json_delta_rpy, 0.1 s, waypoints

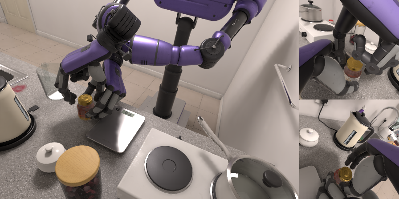R 895 -171 1018, 0 0 -100, 57 -82 0, 68, tips 27 34 218, 41 128 220, 11 128 219, -17 71 108, -38 69 99. L 888 -164 952, 66 -30 -69, -45 -89 -5, 61, tips 26 -38 218, 41 -126 219, 11 -124 219, -17 -75 98, -39 -73 89. Camera 1314 234 1489, -74 -22 -63, -40 91 14

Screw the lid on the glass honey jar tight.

{"right": {"position": {"x": -0.5, "y": 0.5, "z": -0.3}, "rotation": {"roll": 0.0, "pitch": 0.1, "yaw": 15.5}, "grip": 0.43, "thumb": {"thumb_x": -1.3, "thumb_y": -5.4, "thumb_z": 0.4}, "index": {"index_x": 0.0, "index_y": -0.4, "index_z": 0.3}, "middle": {"middle_x": 0.0, "middle_y": 1.0, "middle_z": -0.1}, "ring": {"ring_x": 0.0, "ring_y": 0.3, "ring_z": 3.5}, "little": {"little_x": 0.8, "little_y": 0.1, "little_z": 2.4}}, "left": {"position": {"x": -0.1, "y": -2.5, "z": 1.2}, "rotation": {"roll": 0.8, "pitch": 0.6, "yaw": -0.3}, "grip": 0.28, "thumb": {"thumb_x": 3.1, "thumb_y": -34.2, "thumb_z": -8.2}, "index": {"index_x": -1.6, "index_y": 16.2, "index_z": -3.2}, "middle": {"middle_x": -1.0, "middle_y": 17.2, "middle_z": -5.1}, "ring": {"ring_x": -0.6, "ring_y": 0.1, "ring_z": -0.2}, "little": {"little_x": 1.6, "little_y": 1.2, "little_z": 1.1}}}
